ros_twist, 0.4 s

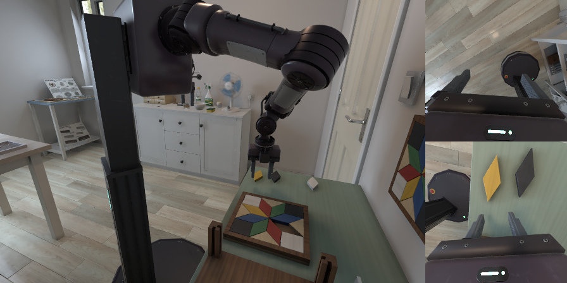R 337 -255 54, 6 6 -100, 76 -65 0, 51. L 339 365 244, 0 0 -100, 0 -100 0, 110. Base. Camera -201 -740 442, 51 79 -34, 84 -54 1

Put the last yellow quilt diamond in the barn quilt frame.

right_twist: {linear: {x: 0.104, y: 0.136, z: -0.015}, angular: {x: -0.14, y: 0.11, z: 0.17}}
right_gripper: {position: 0.051}
left_twist: {linear: {x: 0.001, y: 0.001, z: -0.001}, angular: {x: 0.00, y: 0.00, z: 0.00}}
left_gripper: {position: 0.110}
cmd_vel: {linear: {x: 0.000, y: 0.000}, angular: {z: 0.000}}
